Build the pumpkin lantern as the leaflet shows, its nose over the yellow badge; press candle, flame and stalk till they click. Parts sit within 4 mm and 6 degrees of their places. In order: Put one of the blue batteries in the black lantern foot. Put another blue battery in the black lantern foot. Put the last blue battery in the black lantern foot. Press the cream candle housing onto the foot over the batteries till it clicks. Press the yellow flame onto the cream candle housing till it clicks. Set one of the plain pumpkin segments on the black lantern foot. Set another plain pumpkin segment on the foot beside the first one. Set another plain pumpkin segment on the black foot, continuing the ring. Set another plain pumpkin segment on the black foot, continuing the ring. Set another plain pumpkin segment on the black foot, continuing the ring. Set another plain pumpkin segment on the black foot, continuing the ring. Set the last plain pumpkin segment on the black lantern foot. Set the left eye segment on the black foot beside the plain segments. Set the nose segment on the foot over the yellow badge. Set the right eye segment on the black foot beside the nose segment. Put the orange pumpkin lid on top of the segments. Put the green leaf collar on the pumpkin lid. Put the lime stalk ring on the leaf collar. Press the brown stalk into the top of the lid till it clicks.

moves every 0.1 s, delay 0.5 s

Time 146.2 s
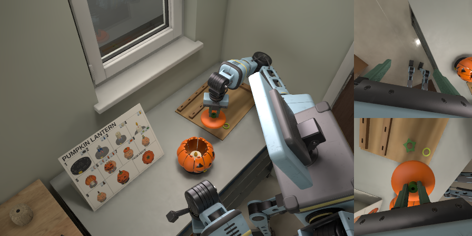C550 R536772479499600500600501490023e593737533 L511741337499600500494500600110e557704278

R483508468
R489515479
R495516491
R498512498
R500507500
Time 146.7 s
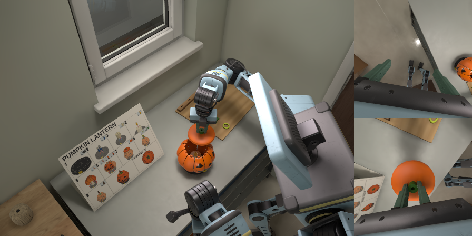C550 R520765449499600499600500492023e557734517 L511742337499600500494500600110e557705278

hold
hold
hold
R500503501
R500507501500500501500
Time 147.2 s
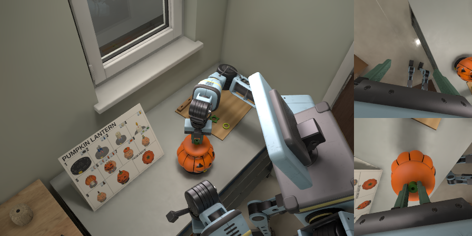C550 R516771442500600499600500492023e549736509 L511741337499600500494500600110e557705278

R500509500
R500509500
R500508500
R500506500
hold
R500501500
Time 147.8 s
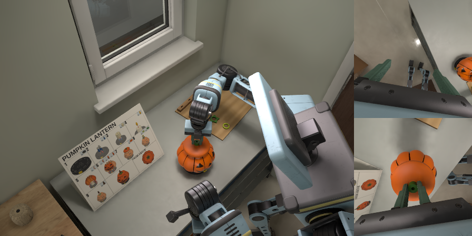C550 R516774442499600499600501492023e549737510 L511742337499600500494500600110e557705278

hold
hold
R500501500500500500517
hold
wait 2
R500496500e501494501
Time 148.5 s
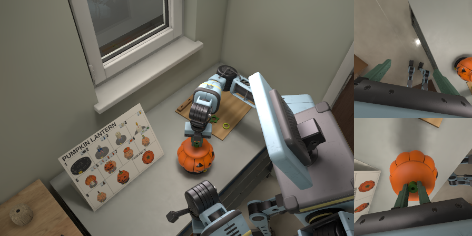C550 R516777442499600499600501492023e550739510 L511742337499600500494500600110e557705278

R500489500
R501483502
R502481507
R506483518500499500500
R513489533500498500500
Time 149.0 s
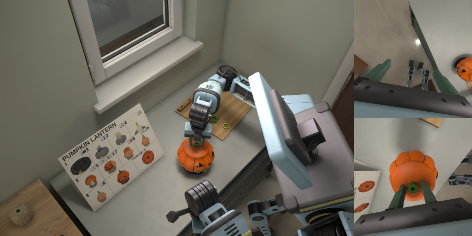C550 R516777442499600499600501492040e550739510 L511742337499600500494500600110e557705278

R518498547500498500532
R521507556500497500500
R523516557500496500500
R524522555501495499500
R524528553501495499500
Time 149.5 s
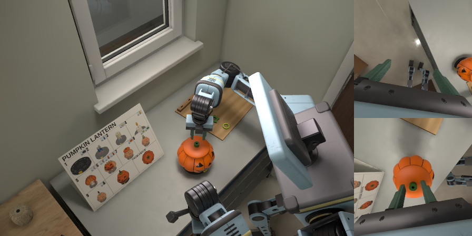C550 R518768447499600499600501494040e552735512 L511742337499600500494500600110e557704278

R523532551500496499500
R523533550500496500500
R523533550501496500500
R521533546501496500500e546496502
R517533539500497500500e534498499
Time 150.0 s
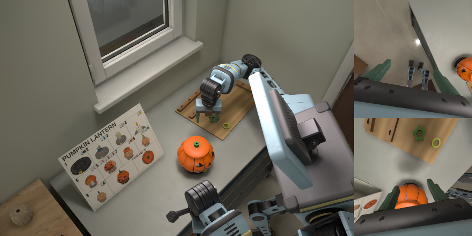C550 R530776476499600499600501501072e580738530 L511742337499600500494500600110e557704278

R512533528500498500500e522499499
R508531516e509500499
R503525507
R501517502
R500509500
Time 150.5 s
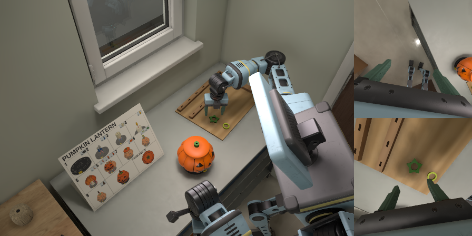C550 R541794502499600499600502508072e610737535 L511742337499600500494500600110e557705278

hold
hold
hold
R499505500500498500500
R499511500500496500500
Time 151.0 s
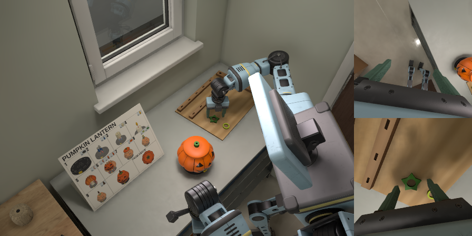C550 R544807509499600499600501509072e616736534 L511742337499600500494500600110e557705278

R499512500
R499509500
R500505500
hold
hold
R500500500500500500496
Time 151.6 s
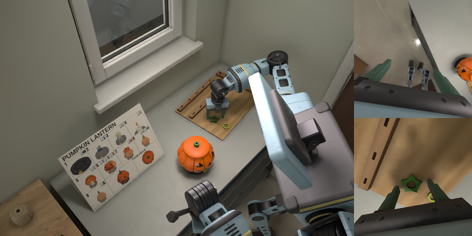C550 R543810509499600499599501511072e615737534 L511742337499600500494500600110e557705278

hold
R500500500500500500496
hold
R500500500500500500496
hold
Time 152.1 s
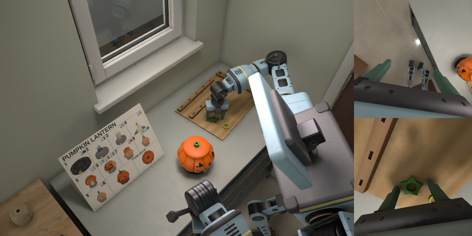C550 R543812509499600499599502512072e614737534 L511742337499600500494500600110e557705278

R500500500500500500496
hold
R500500500500500500496
hold
R500500500500500500496
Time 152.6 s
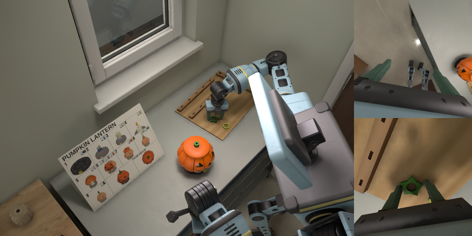C550 R543812509499600499599502512060e614737534 L511742337499600500494500600110e557705278

hold
R500499500500500500496
R500493500
R499485499500499500500
R497473493500497500500
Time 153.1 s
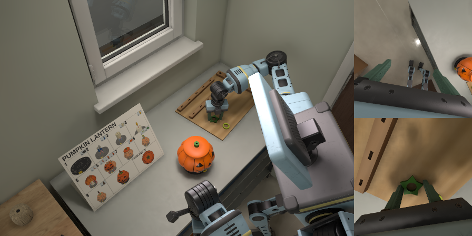C550 R543812509499600499599501512052e614737534 L511742337499600500494500600110e557705278

R494462486500494500500
R489458474500491500500
R484459462500488499500
R480461455500486499500
R479464453500485500500
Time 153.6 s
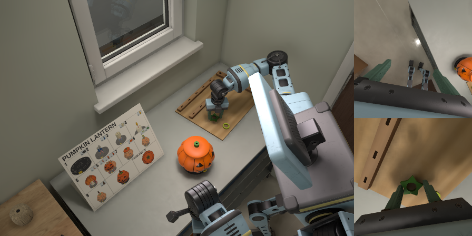C550 R543808508499600499599502513051e615736534 L511742337499600500494500600110e557705278

R479465453500485500500
R479465453500485500500e444497487 Le500499500
R479468451499485500500
R479472449500485500500
R479479448500486500500
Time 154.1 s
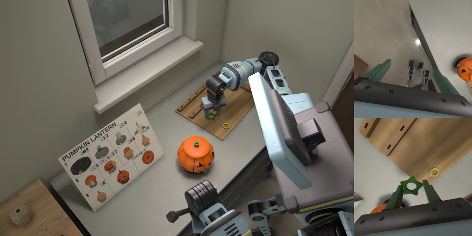C550 R536786490499600499594501534051e603738534 L511742337499600500494500600110e557705278

R480483449500488500500e449492469
R483490454499490500500e459492470
R485497462499492500500e468495473
R489507473499495500500
R493514483500497500500
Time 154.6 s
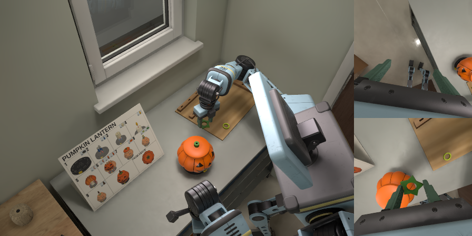C550 R525769464499600499581501559051e572737526 L511742337499600500494500600110e557704278

R497514492500498501500
R499511498
R501506501
R500502501
hold
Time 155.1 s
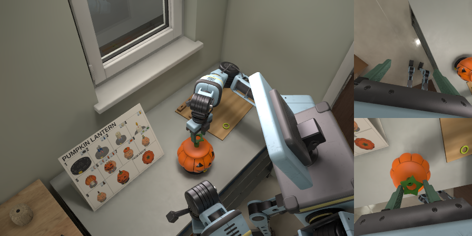C550 R517767444500600499571501570051e551734511 L511742337499600500494500600110e557704278

hold
R500503500500499500500
R500506499500498500500
R500508499
R500507500
R500505500
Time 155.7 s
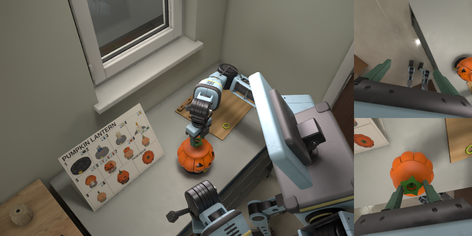C550 R517771442499600499570501571051e550736510 L511742337499600500494500600110e557704278

hold
hold
hold
R500500500
R500497500
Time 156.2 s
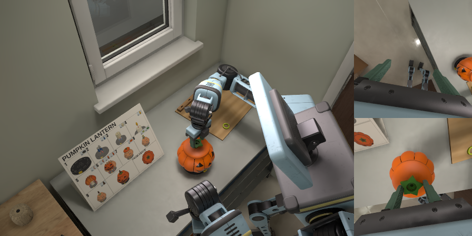C550 R517773442499600499569502573051e550737510 L511741337499600500494500600110e557704278

R500500500
R500505500
R500505501
hold
hold
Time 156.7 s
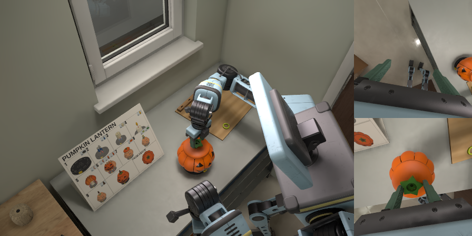C550 R517773442499600499569501573051e550737510 L511742337499600500494500600110e557704278

hold
R500501500
R500498500499500499500
R499498501
R499501501
R500504501
